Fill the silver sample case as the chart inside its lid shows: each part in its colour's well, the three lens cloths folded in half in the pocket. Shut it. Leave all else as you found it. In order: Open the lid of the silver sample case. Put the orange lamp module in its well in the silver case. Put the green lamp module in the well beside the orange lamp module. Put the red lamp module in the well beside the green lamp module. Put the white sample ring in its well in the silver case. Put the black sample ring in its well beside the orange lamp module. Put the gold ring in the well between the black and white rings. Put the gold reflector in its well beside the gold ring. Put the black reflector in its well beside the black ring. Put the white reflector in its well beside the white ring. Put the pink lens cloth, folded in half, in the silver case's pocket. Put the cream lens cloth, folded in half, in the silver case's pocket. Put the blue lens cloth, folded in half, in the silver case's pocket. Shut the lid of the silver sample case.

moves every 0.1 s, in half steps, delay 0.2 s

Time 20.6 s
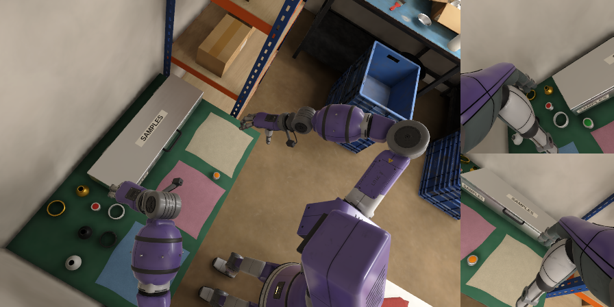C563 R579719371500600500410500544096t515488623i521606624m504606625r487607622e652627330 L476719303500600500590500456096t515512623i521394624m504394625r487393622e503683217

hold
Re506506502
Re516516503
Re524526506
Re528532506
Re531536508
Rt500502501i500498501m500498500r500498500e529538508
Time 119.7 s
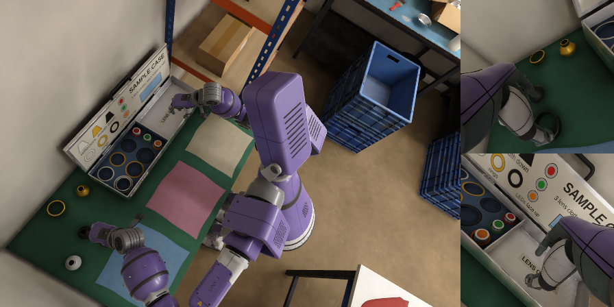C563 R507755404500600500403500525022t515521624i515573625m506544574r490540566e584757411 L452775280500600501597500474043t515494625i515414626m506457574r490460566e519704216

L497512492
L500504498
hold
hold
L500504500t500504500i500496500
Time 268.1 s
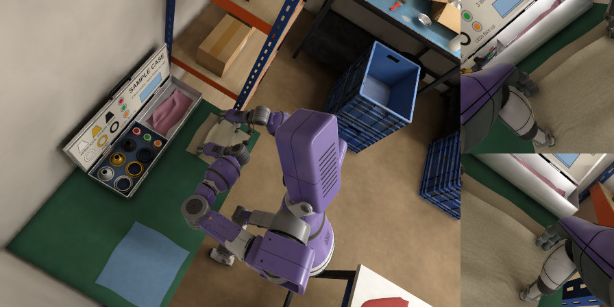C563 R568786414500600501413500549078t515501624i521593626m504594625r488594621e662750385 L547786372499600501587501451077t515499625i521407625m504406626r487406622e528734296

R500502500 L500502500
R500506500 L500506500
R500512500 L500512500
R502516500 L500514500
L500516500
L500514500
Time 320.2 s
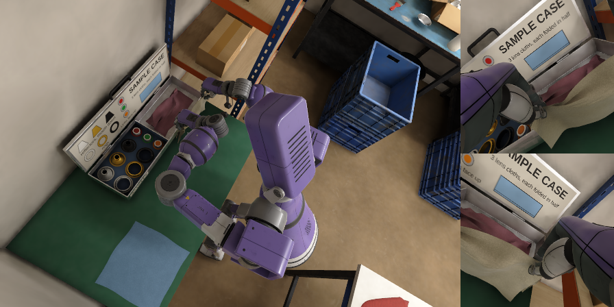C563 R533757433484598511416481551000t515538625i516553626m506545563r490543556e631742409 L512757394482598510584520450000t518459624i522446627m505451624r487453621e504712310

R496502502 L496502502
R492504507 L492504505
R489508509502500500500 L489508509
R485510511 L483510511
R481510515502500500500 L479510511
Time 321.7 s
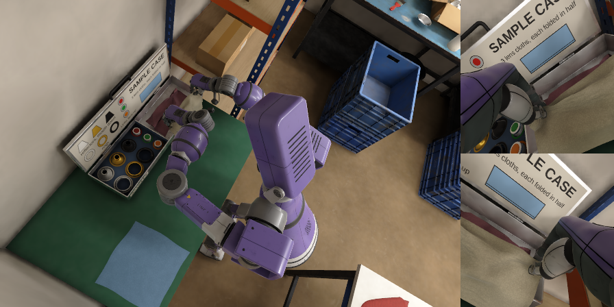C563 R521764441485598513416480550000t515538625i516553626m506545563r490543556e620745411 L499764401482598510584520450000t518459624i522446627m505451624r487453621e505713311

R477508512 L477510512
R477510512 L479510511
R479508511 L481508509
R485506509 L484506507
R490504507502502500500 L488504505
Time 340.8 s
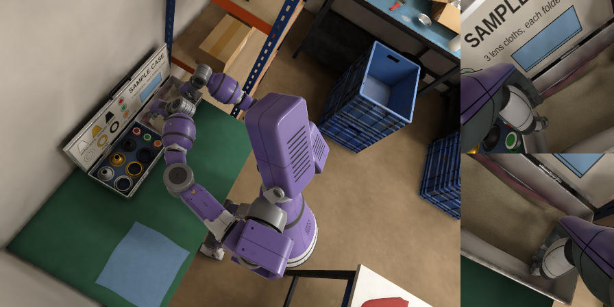C563 R520783439534593483421538548000t514539624i518550625m506543571r490541563e592743412 L488768406500600500586500449024t515473624i521434626m504434625r487434621e510713317

R500504500m500500501
R500506500r500500501
R500506500r500500501
R500506500i500501500
R502506500
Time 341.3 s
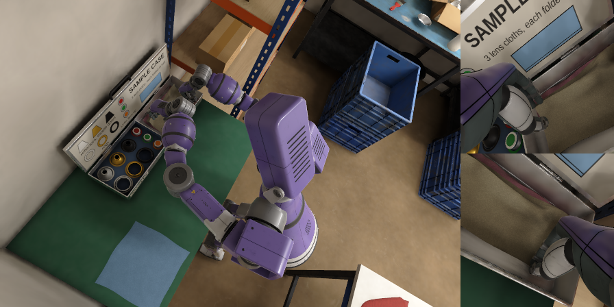C563 R520783439534593483421538548000t514539625i518550625m506543573r490540565e592743412 L488768406500600500586500449024t515473624i521434626m504434625r487434621e510713317

R502506500
R500506500t501509498i501496498r500500499
R500508500t501513496i501492496m500500497r500500497
R500500500t502516495i501490495
Rm500500497r500500497
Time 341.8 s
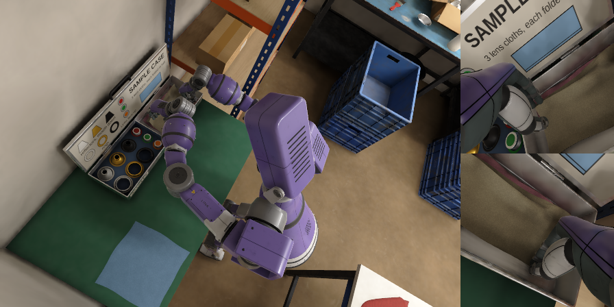C563 R520785439533593483421538548000t514539625i519548624m506543572r490540564e592743412 L488768406500600500586500449024t515473624i521434626m504434625r487434621e510713317

Rt503516495m500500497r500500497
Rm500500497
Rt503515496m500500497r500501497
Rt503515496i501488495m500500497r500501497
Rm500500497
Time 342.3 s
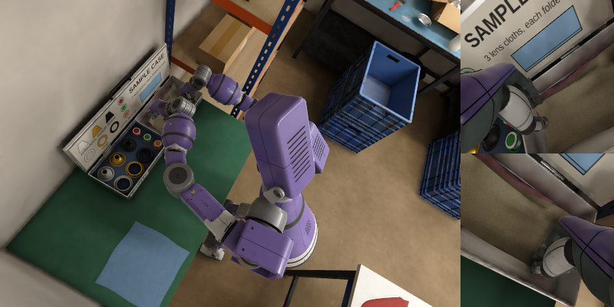C563 R520784439534593483421538548000t513541624i518550625m506543568r490540560e592743412 L488768406500600500586500449024t515473624i521434626m504434625r487434621e510713317

R500502502m500500497r500501498
R498502504m500501498
R496502504r500501499
R494502504m500501499r500501499
R494500504
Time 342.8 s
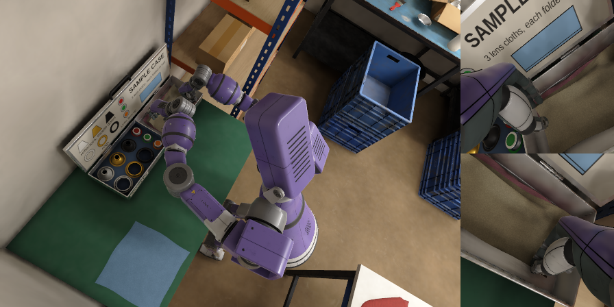C563 R520784439534593483421538548000t512542625i517550625m506544563r490542556e592743412 L488768406500600500586500449024t515473624i521434626m504434625r487434621e510713317

R494502504
R496502504
R496502504
R496502504
R494502504
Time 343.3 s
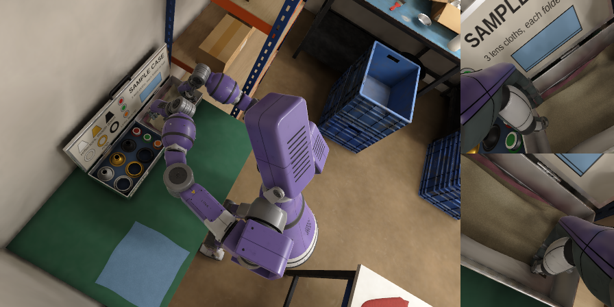C563 R518784440534593482421538548000t512542625i517550625m506545563r490543556e590742412 L488768406500600500586500449024t515473624i521434626m504434625r487434621e510713317

R494502506
R496500506
R496500504
R496502504
R496502504
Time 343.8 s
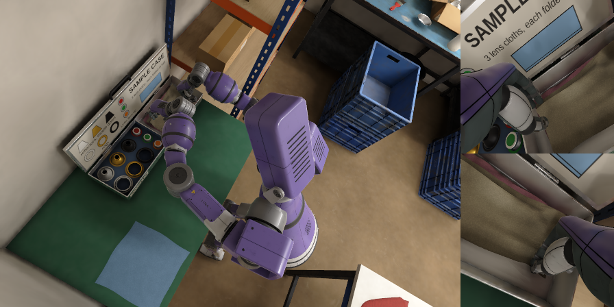C563 R517784442534593482421538548000t512542625i517550625m506545563r490543556e589742412 L488768406500600500586500449024t515473624i521434626m504434625r487434621e510713317

R496502506
hold
hold
hold
hold
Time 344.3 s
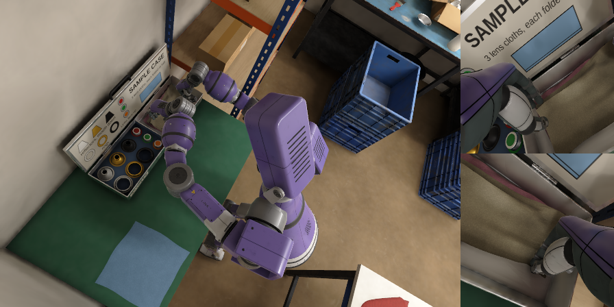C563 R517784443534593483421538548000t512542625i517550625m506545563r490543556e587741412 L488768406500600500586500449024t515473624i521434626m504434625r487434621e510713317

R500494500
R498486500502498500500
R496474502504498504500
R494466502507500510500
R494462504509500517500
R492464505510500523500t504509497i501493498
R490466505512500525500t503503498i500498499m500500502r500499502
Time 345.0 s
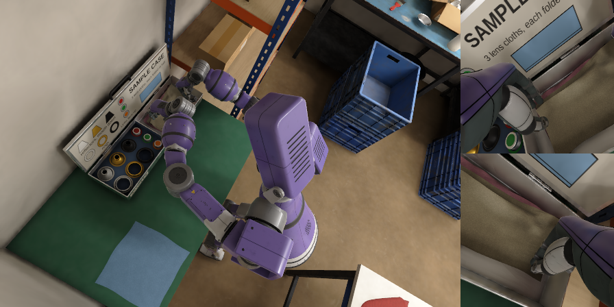C563 R516779443531594486419534549000t512542625i517550625m506545563r490543556e589740413 L488768406500600500586500449024t515473624i521434626m504434625r487434621e510713317

R490468507512500523500i500498499m500499505r500499504
R490470507512500523500i501497499m500499506r500498505
R492474505509500521500t502505498i501496498
R494480502507500516500i501496499r500500502
R496486502505500512500
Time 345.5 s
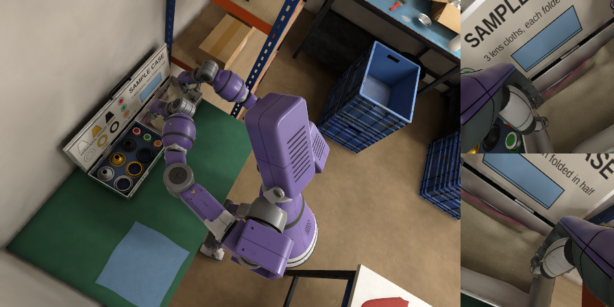C563 R512770445507600497414508551000t513541624i517552626m506544568r490541560e598743413 L488768406500600500586500449024t515473624i521434626m504434625r487434621e510713317

Rm500500499
Rr500500499
hold
hold
B498502500
Rt501504499 B491508500
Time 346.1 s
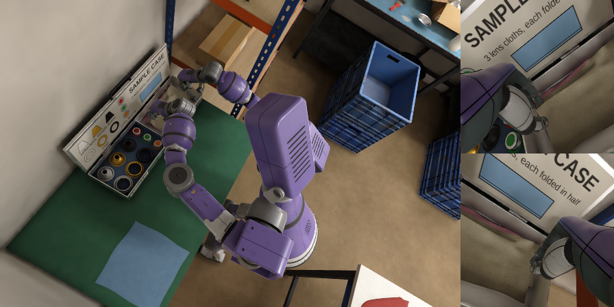C563 R511767446500600500414500551000t513541624i518552626m506544568r490541560e600743413 L488768406500600500586500449024t515473624i521434626m504434625r487434621e510713317

R500498500 B481516500
B472523500
Ri501497499 B467528500
Rt502504498 B463531500
B464531500
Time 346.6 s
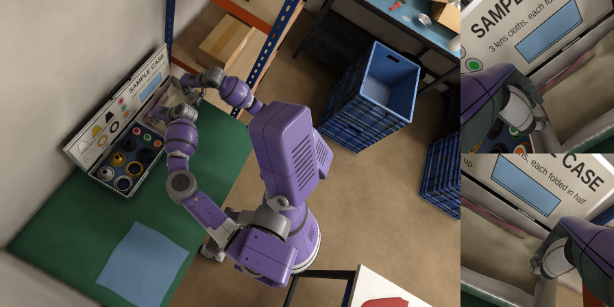C563 R516767435501600500414501551000t513541624i518552626m506544568r490541560e605743400 L493768395500600500586500449024t515473624i521434626m504434625r487434621e515713304

Ri500497499 B467529500
B473524500
B481516500
Rt501504499 B491507500
hold
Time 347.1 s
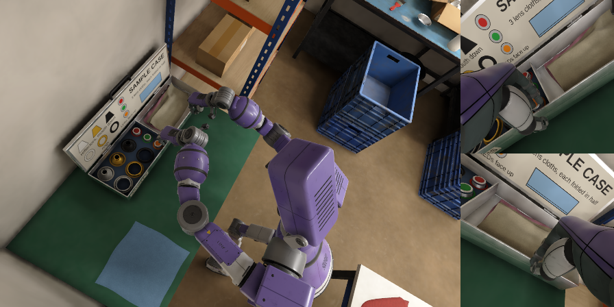C563 R525767413500600500414500551000t513541623i518551626m506544568r490541560e613743380 L502767373500600500586500449024t515473624i521434626m504434625r487434621e524713285

hold
hold
hold
Ri500498499
hold
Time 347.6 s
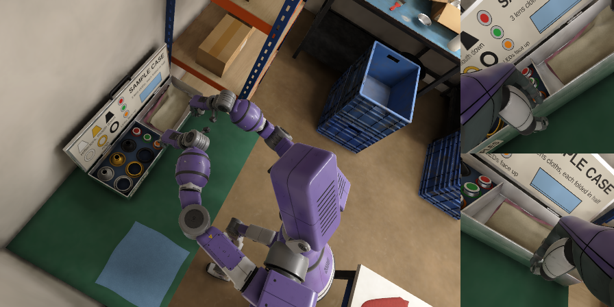C563 R525768413501600500414501551000t513541624i518551626m506544568r490541560e614743380 L502768373500600500586500449024t515473624i521434626m504434625r487434621e524713284

hold
hold
R507500487t501503499i501497499 L500494498500500502500t500502500i500498500m500498500r500498500
R514500473502498502500t501496500i500504501m500500501r500500501 L498486496502500504500t500507500i500493500m500493500r500492500
R523500454502498506500t501476503i499525504m500500503r500499503 L495474492504500506500t500512500i500487500m500487500r500487500
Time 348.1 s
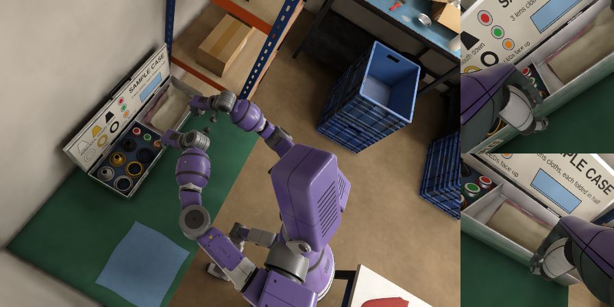C563 R525767413500600500414500551000t513541624i518552626m506544568r490541560e614743380 L503768373500600500586500449024t515473624i521434626m504434625r487434621e524712284

R528500436502498506500t501458501i499542501m500500506r500499505 L493466490505498508500t500516500i500484500m500484500r500486500
R523500422502498506500t500460500i497539499r500499505 L493460490505498510500t500518500i500483500m500483500r500484500
R511502417502498504500r500500503 L491458489507498510500t500519500i500483500m500483500r500482500
R496504416500498504500t500490498 L491458489507500510500m500488500
R486506413500498502500t501498499i500501499 L491458489505500510500m500493500
